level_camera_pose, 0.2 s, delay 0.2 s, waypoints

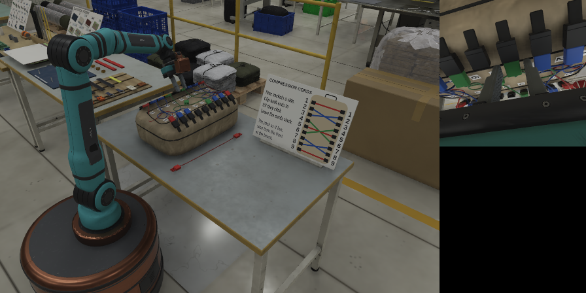R -189 702 1544, 39 85 -36, 69 -1 72, 34. Camera 884, 0 56 83, 100 0 0
R453676636539585464569499572034

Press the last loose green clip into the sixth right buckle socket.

R453663628526593475584491554034
